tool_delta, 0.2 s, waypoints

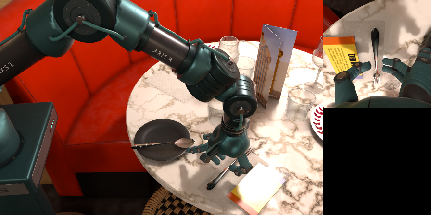R 139 706 538, -3 100 2, -70 -3 71, 25, tips 0 -23 129, 35 100 131, 12 20 131, -12 20 131, -35 100 131. Camera 737, -3 67 74, 100 5 0

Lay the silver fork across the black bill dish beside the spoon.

R500499523500500500501t500500500i500503497m500500500r500500500l500503497
